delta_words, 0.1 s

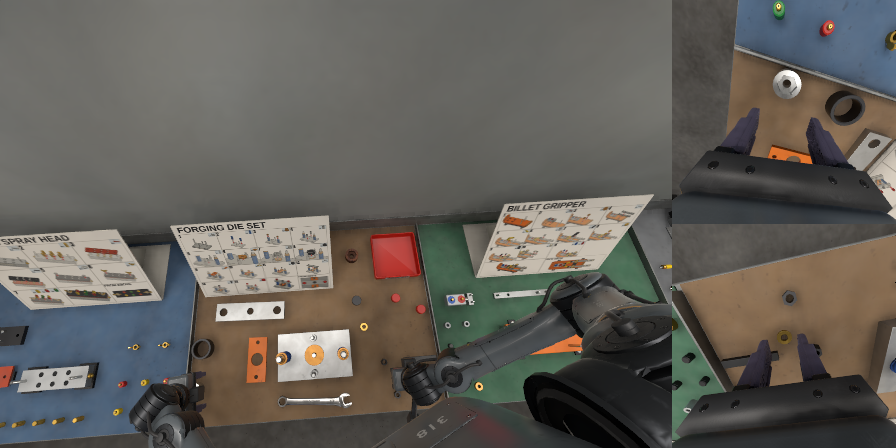R 194 954 -92, 0 100 0, -100 0 -7, 38. L -371 913 -130, 0 100 0, -17 0 98, 67. Base. Head -29 69. Camera 995, 0 93 36, 100 0 0

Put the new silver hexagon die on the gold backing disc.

R right 0 L left 33 down 12 near 8 cw 5 B500500500
